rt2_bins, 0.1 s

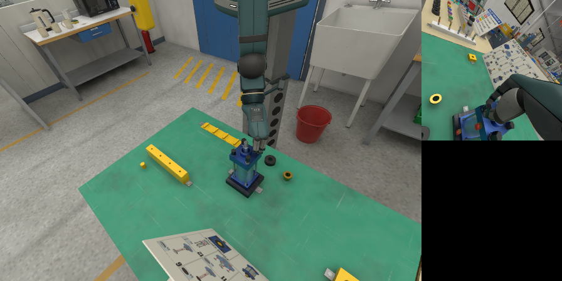R 319 505 181, 0 0 -100, 48 88 0, 2, tips 11 35 125, 18 58 125, 6 45 71. Base. Camera 581 817 645, -24 -65 -72, -89 45 -11

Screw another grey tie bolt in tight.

0 128 128 128 128 128 128 255 128 124 129 127 132 129 128 128 128 128 128 128
